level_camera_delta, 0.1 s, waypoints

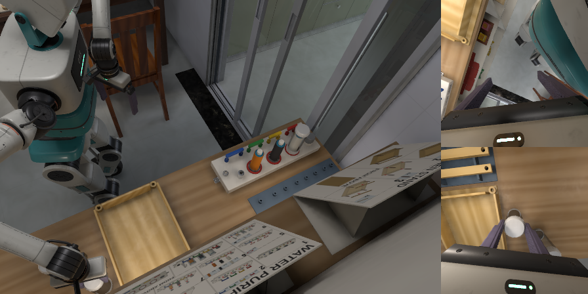R -287 1022 142, -1 100 0, -97 -1 -25, 56. L -299 936 750, 1 100 0, -90 1 44, 128. Base. Camera 1164, 8 85 52, 100 -9 0

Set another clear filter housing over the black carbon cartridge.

R500455501501500499490 L500500500500501500500 B500500500
